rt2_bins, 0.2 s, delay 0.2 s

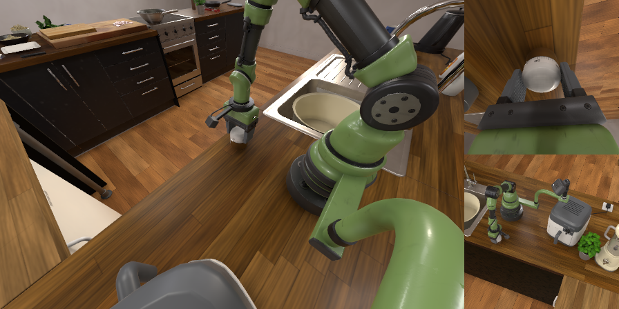R 278 13 52, 0 0 -100, 100 -2 0, 61. Camera 50 322 402, 41 -49 -77, -76 -65 0

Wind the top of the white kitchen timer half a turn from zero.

0 128 128 128 128 128 70 107
